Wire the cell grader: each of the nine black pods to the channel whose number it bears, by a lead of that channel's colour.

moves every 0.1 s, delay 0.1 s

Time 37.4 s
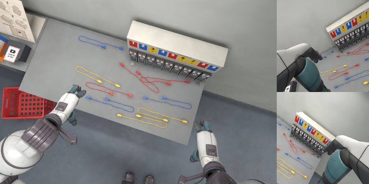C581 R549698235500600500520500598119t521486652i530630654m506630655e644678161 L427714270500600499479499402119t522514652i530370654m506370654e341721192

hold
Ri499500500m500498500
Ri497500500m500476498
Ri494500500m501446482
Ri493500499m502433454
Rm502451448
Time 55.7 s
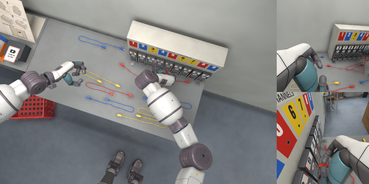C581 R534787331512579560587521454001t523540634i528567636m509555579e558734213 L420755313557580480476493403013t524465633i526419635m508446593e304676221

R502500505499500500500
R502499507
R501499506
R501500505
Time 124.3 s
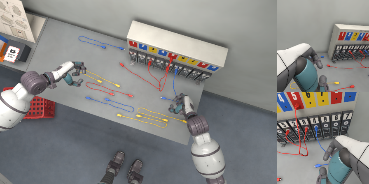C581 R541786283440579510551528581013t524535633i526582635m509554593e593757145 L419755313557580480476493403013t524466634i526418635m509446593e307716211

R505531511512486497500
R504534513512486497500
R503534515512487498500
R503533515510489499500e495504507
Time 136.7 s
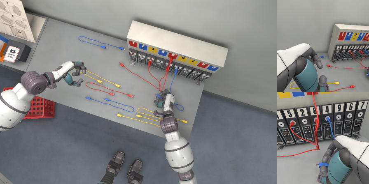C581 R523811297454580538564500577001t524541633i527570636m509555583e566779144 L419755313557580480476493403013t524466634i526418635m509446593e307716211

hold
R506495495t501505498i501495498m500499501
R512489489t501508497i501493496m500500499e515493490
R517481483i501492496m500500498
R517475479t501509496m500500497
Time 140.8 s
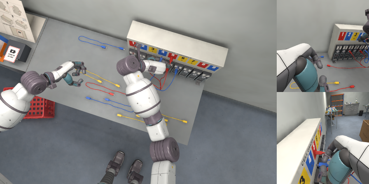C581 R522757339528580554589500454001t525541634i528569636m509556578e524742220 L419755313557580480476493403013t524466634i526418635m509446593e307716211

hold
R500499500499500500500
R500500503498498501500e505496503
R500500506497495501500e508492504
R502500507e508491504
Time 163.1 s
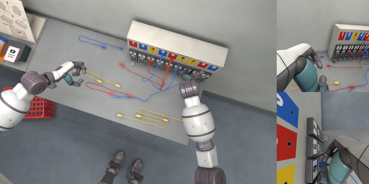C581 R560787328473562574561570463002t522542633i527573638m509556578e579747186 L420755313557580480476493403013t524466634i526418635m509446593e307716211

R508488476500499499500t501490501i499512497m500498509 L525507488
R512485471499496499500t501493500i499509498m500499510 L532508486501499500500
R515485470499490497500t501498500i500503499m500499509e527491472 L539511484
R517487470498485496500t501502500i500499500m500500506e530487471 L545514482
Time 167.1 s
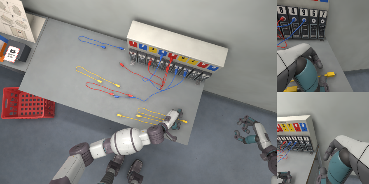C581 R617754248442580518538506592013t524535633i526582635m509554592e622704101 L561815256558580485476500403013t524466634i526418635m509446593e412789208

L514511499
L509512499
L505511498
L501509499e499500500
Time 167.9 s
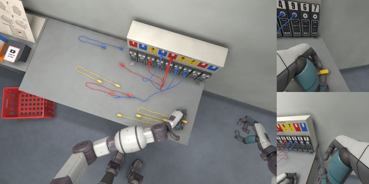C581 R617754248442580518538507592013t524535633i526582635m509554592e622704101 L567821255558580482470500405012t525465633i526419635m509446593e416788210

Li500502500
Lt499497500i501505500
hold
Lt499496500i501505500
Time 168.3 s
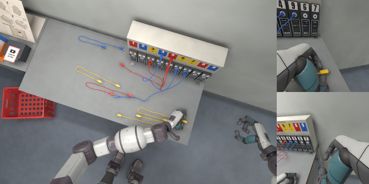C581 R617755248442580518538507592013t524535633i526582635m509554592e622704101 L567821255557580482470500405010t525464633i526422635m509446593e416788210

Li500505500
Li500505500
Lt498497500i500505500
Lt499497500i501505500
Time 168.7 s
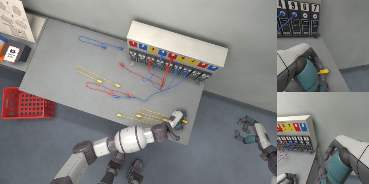C581 R617754248442580518538507592013t524535633i526582635m509554592e622704101 L567821255557580482470500405004t526462633i527427635m509446593e416788210

Lt499496501i501505501
Lt499500500i500500499
L500504501t499498499i500501498m500500499
Lt499496498i500503497m500500496
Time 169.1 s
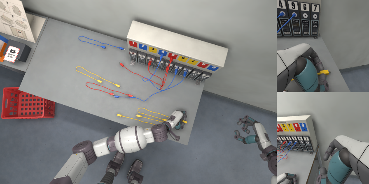C581 R617754248442580518538507592013t524535633i526582635m509554592e622704101 L567821255557580482470500405002t526461633i527430635m509446593e416788210

Li501504498
Lt499495499i501505498m500500496
Lm500500496
Lt499495499m500500496
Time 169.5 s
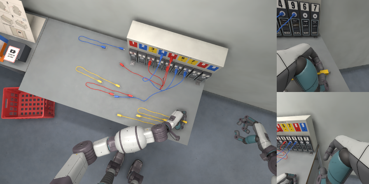C581 R617754248442580518538507592013t524535633i526582635m509554592e622704101 L567821255557580482470500405001t526460632i528431634m509446588e416788210

L500502501m500500496
L500498501m500500496
L500493501
L500489501i501504498m500500496
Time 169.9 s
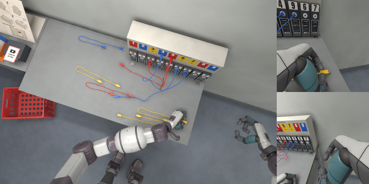C581 R617755249442580518538507592013t524535633i526582635m509554592e622704101 L567821255557580482470499405001t525459632i527431635m509446583e416788210

L500486500t500498500i500503499m500499497
L499485500i500502499m500499499
L500485500m500499502
L500490500m500500503
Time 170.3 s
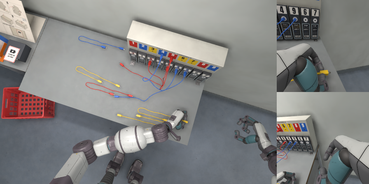C581 R617754249442580518538506592013t524535633i526582635m509554592e622704101 L567815255557580482470500404002t525460633i527430635m509445580e416788211

hold
hold
hold
L499491501499499500500t501497499i501503499m500500501
L498483503498498500500t501494498i501506498e502497506
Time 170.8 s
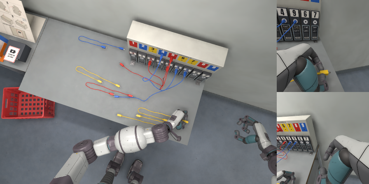C581 R617754249442580518538507592013t524535633i526582635m509554592e622704101 L567813255557580482470500405002t524460633i527430635m509445583e416788211

L497478507495495501500t501492497i501508496m500500499
L497479510491492502500i501507496m500499497
L498480513488489503500t501491497i502509496e514492516
L500482517487487503500t501490496i502510495m500499497e514488524
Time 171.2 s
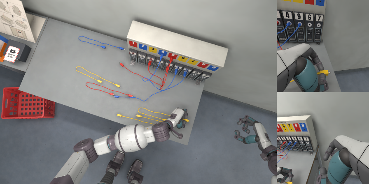C581 R617754249442580518538507592013t524535633i526582635m509554592e622704101 L566805258558579480477492403001t525459633i527431636m509445582e419787213

L502485519487486502500t501488495i502512493e514485528
L503489518486486501500t502487494i502513492e516488520
L504490518487486501500t502485493i503515491e518490515
L506492516487486501500t503483492i504516490e517488516
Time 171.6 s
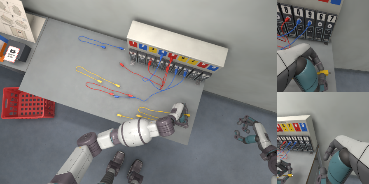C581 R617755249442580518538507592013t524535633i526582635m509554592e622704101 L566798265560576476497473404001t524459633i527431636m509444579e425782223

L506493515488485500500e517490512
L506493516488485499500t502485493i502515491e519493505
L506495515488485499500t503484492i504516490e516492509
L506495515489485498500e514491510
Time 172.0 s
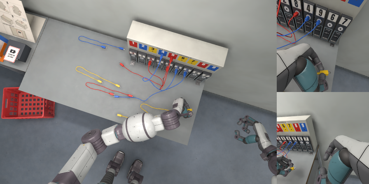C581 R617754249442580518538507592013t524535633i526582635m509554592e622704101 L569795272566571476517455412001t524459633i527431636m509444579e432778227

L506495515490484498500e515494503
L506496514490484497500e514494504
L505496514490483497500e510492509
L504496515491483497500e510495504
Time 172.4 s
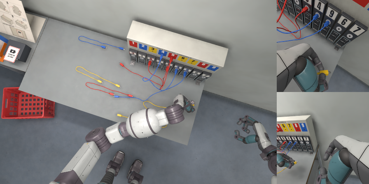C581 R617754249442580518538507592013t524535633i526582635m509554592e622704101 L572793278573565481534441427001t525459633i527431636m509444579e438775229

L503496515491483496500e510496501
L502498515492483496500e506494506
L501497516493483496500e505495505
L501497516493483495500e508499497
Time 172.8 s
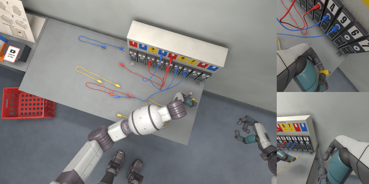C581 R617754249442580518538507592013t524535633i526582635m509554592e622704101 L574791285580559492546430446001t525459633i527431636m509444579e441773232

L500499516493483494500t503485493i503515491e510502492
L500499517494483494500t503484492i504516490
L500499518495482495500
L500499519495482494500
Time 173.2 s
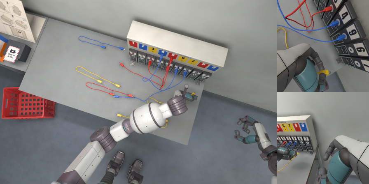C581 R617754249442580518538507592013t524535633i526582635m509554592e622704101 L574790293585552507551421466001t525458633i529431636m509444579e445773230

L500499520496482494500e508499497
L500500521496483494500e502495507
L502500522497484494500e502493510
L503500523498487494500t502487494i503513492m500500499e503492510
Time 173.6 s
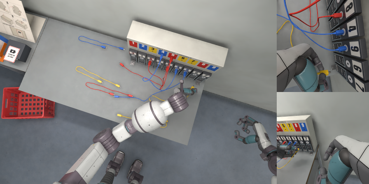C581 R617755248442580518538507592013t524535633i526582635m509554592e622704101 L574789302585546526550415485001t525459633i527431636m509444579e449772229

L504500522499492497500t502490496i502510494e505490510
L504499521t502488495i502512493e506489510
L503499513t502487494i502514492e505493507
L501501504500500500500t501487494
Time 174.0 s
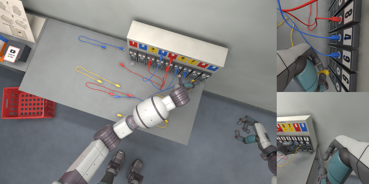C581 R617754249442580518538506592013t524535633i526582635m509554592e622704101 L576789312583542536547412493001t525459633i527431636m509444578e451768233

L500500500t500491496i502510495
Lt500492497i502509496
hold
Li502509495
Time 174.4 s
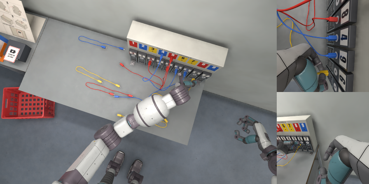C581 R617754249442580518538506592013t524535633i526582635m509554592e622704101 L576789314583542536547412493001t524459633i527431636m509444578e451767234

L500501500
L500501500
hold
hold
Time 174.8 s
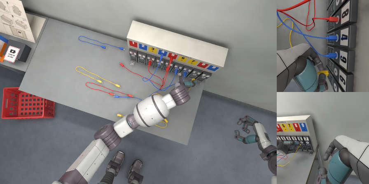C581 R617754249442580518538507592013t524535633i526582635m509554592e622704101 L576789314583542536547412493001t524459633i528431636m509444578e451768234

hold
L501499504496497501500e503491510
L502498508493495502500e507482518
L503497510494496502500t501491497i501510495e507484516
L502501507i501509495e504491508
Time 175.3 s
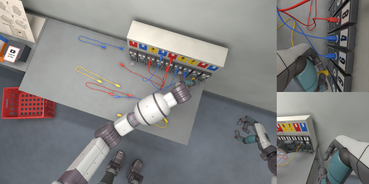C581 R617754249442580518538506592013t524535633i526582635m509554592e622704101 L576788315582545537548412499001t524459633i528431636m509444578e452764237

L501502505t501490496i501511494
L502496506i502510494
L502498505t501491497i502509495
L502501505t501490496i502511494
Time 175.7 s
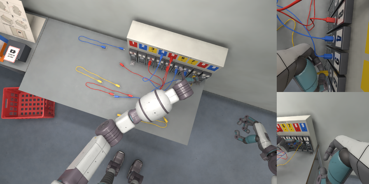C581 R617754249442580518538506592013t524535633i526582635m509554592e622704101 L577788318580547537549413502001t524458633i527431636m509444578e454761240

Lt502488495i503512493
L502501503t503487494i503514492
Lt503485493i503515491
Lt504484493i502517490
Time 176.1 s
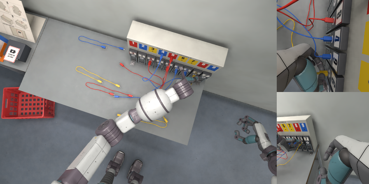C581 R617754248442580518538506592013t524535633i526582635m509554592e622704101 L577788319580546537549413502000t523458633i529431636m509444578e455761240

L501501501500501500500t503483492
Lt504483492i504518489
hold
hold
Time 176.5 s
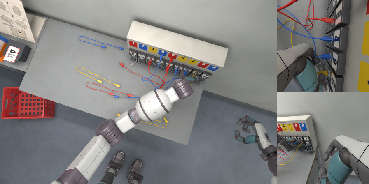C581 R617754249442580518538507592013t524535633i526582635m509554592e622704101 L577788319581546537549413502000t522458633i527431637m509444578e454761240

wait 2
L502501500500500500500t505480490i505521487m500500501
L502501500500499500500t506472484i506527480
L502501500501498500500
Lt506471483i507528479
L502501502
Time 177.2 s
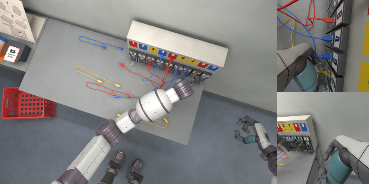C581 R617754249442580518538507592013t524535633i526582635m509554592e622704101 L577788319580546539549413502000t522458633i527431637m509444579e455761240

L502501503
L503501504
L503501506
L503501507e501494506
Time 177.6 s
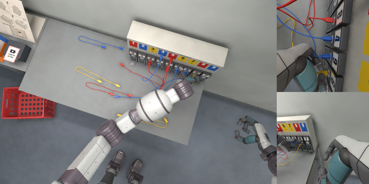C581 R617754248442580518538506592013t524535633i526582635m509554592e622704101 L578789320580546539549413502000t521458633i527431637m509444579e455761240

L503501507e500492509
L503501507e501493508
L503501506e502494505
L503501506
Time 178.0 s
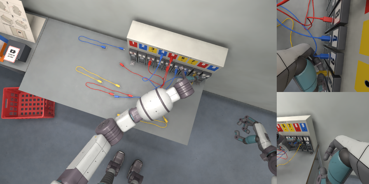C581 R617754248442580518538506592013t524535633i526582635m509554592e622704101 L578789321580545539549413502000t520457633i527431637m509444579e455759242

hold
hold
hold
L501501503500500500500
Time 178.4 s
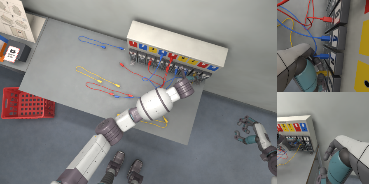C581 R617754248442580518538506592013t524535633i526582635m509554592e622704101 L578789321580545539549413502000t520457633i527430637m509444579e455759242

L500501501t507479489i505520486m500501503
L500501500t505495497i501502494m500502509
Lt504507501i499489498m500501509
Lt504509502i499487499m500500508
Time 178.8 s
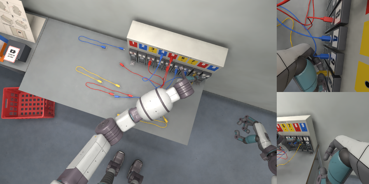C581 R617754249442580518538507592013t524535633i526582635m509554592e622704101 L578789321580545540548412502000t522457632i527429635m509446585e454759242

L499500499t502510502i498487501m499500507
L494497495t501505500i499492501
L488494490t500500499i500497500
L483489483500502501500i500502500
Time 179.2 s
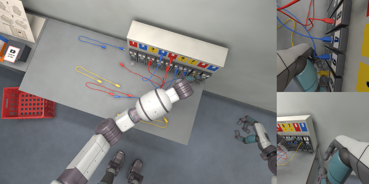C581 R617755249442580518538507592013t524535633i526582635m509554592e622704101 L576788320580546539549413502016t525467634i525415635m508446593e454760241

L481485478500504503500
L482483478501509506500i500503500e481503506
L484485480502513509500e482497512
L486487483503515510500
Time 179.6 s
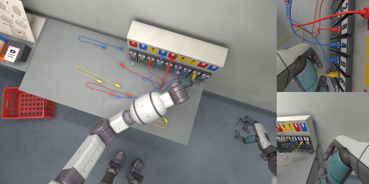C581 R617754248442580518538507592013t524535633i526582635m509554592e622704101 L568782310580550533554416497013t524465633i526418635m508446593e446764241

L488488483504516511500
L489489484505517511500
L489490485506517510500
L489492486506517509500
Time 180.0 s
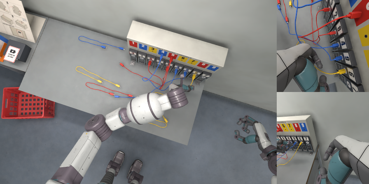C581 R617754249442580518538507592013t524535633i526582635m509554592e622704101 L563777303578560519563426477013t524465633i526418635m508446593e440761246

L490492486506516509500e485492513
L490493486507516508500e484491513
L490494486508517507500e482492512
L489496486508517507500
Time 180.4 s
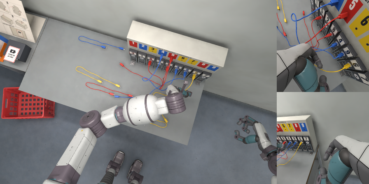C581 R617754249442580518538507592013t524535633i526582635m509554592e622704101 L558775296573568508564437455013t524465633i526418635m508446593e434758251

L489497487508517506500
L490497487509516505500
L490498487509516504500
L490499487509517503500
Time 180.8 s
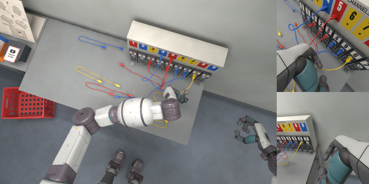C581 R617754249442580518538507592013t524535633i526582635m509554592e622704101 L553774290567574500555450433013t524465633i526418635m508446593e426756255

L489500487509517503500e474494508
L489502487509517502500e472493508
L489502487509517501500
L489504487508518501500
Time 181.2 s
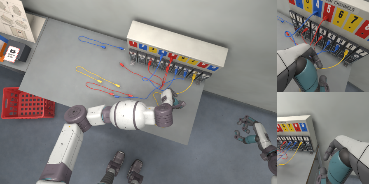C581 R617754249442580518538507592013t524535633i526582635m509554592e622704101 L549774284564577494537463415013t524465633i526418635m508446593e415754258

L489505487508518500500
L488506487508518500500
L488508487508518499500
L488509488507518499500e467493501
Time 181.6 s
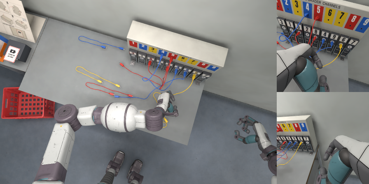C581 R617755249442580518538507592013t524535633i526582635m509554592e622704101 L544777278561579488514475404013t524465633i526418635m508446593e403753259

L488512488507518498500e467492501
L488513489506518498500
L488516488506518498500
L488517489505518498500
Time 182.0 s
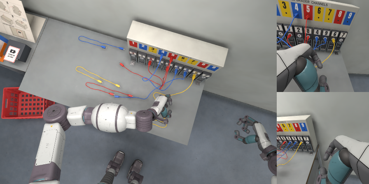C581 R617755249442580518538507592013t524535633i526582635m509554592e622704101 L539782273558579480487485402013t524465633i526418635m508446593e390750259

L488520489505519498500
L488523491504519497500e474489500
L489527492504519497500e478488502
L490530493504519498500e483488503
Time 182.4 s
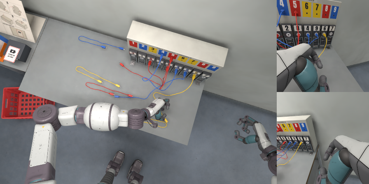C581 R617754249442580518538507592013t524535633i526582635m509554592e622704101 L533791267554579471461493408013t524465633i526418635m508446593e379747258

L492534493503519498500e490489504
L494536496502517498500e496489505
L496536498502514499500e503491507
L499532499502509499500
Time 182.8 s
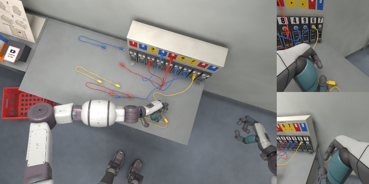C581 R617754249442580518538507592013t524535633i526582635m509554592e622704101 L530805264547580462438499421013t524465633i526418635m508446593e374742260

L501526498500505499500
L501514499500502500500
hold
L500501500
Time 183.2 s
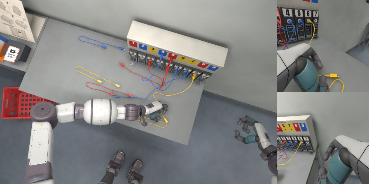C581 R617754249442580518538507592013t524535633i526582635m509554592e622704101 L530814264545580460433500426013t524465633i526418635m508446593e376742261

hold
L501501499
L505502495500501500500
L510505490500503500500
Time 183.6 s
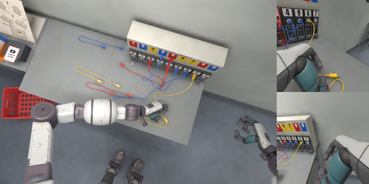C581 R617754249442580518538507592013t524535633i526582635m509554592e622704101 L530814263545580460433500426013t524465633i526418635m508446593e376742261

L514507488500504500500
L515509487500503500500
L511511490
L507513493500501500500
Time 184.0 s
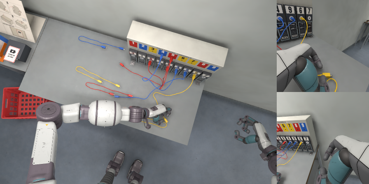C581 R617754249442580518538507592013t524535633i526582635m509554592e622704101 L536818258543580458430500429013t524465633i526418635m508446593e382744261

L504510497
L501509499
L500506499
hold
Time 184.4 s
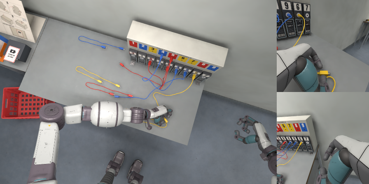C581 R617754249442580518538506592013t524535633i526582635m509554592e622704101 L537821257543580457429500430013t526465633i526418635m508446593e384747260

Lt498500501
hold
Li500502500
Lt499497501i501505500
Lt499496501
